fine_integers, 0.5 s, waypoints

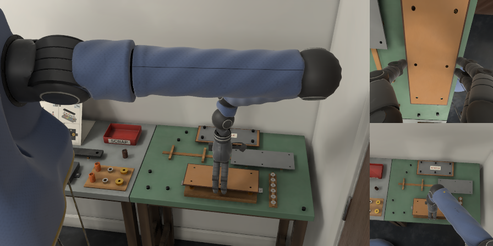R 412 -622 879, 1 -1 -100, -99 14 -1, 116, tips 0 -70 177, 15 68 178, -15 69 178. Base. Camera -705 -554 1909, 82 5 -57, 4 -100 -3
41245,-62229,87920,-20638,23680,-166,11556,0,-6958,17653,1517,6827,17818,-1517,6868,17836,0,0,0

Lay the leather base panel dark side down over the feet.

41252,-62286,86236,-20588,23719,-263,10086,0,-6061,17715,1517,6053,17899,-1517,6272,17973,0,0,1
